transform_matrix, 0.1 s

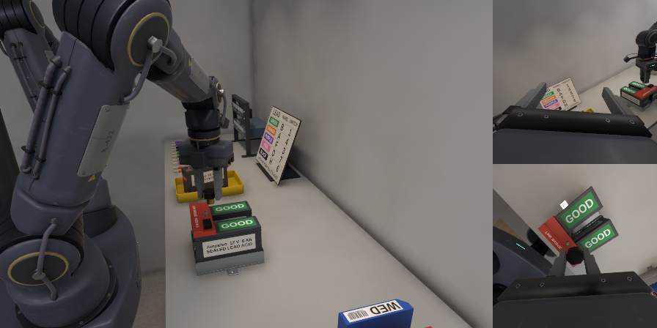R 354 -46 173, 0 0 -100, 78 -63 0, 31. L 262 408 412, 88 -48 -7, -46 -80 -39, 110. Camera 209 -689 484, 32 88 -35, 93 -36 -4
right matrix: 0.627 0.779 -0.001 0.354 0.779 -0.627 -0.002 -0.046 -0.002 0.000 -1.000 0.173; gripper: 0.031
left matrix: -0.132 -0.464 0.876 0.262 -0.374 -0.795 -0.477 0.408 0.918 -0.391 -0.069 0.412; gripper: 0.110

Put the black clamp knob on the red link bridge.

right matrix: 0.569 0.822 -0.001 0.344 0.822 -0.569 -0.003 -0.033 -0.003 0.001 -1.000 0.158; gripper: 0.018
left matrix: -0.132 -0.464 0.876 0.262 -0.374 -0.795 -0.477 0.409 0.918 -0.391 -0.069 0.412
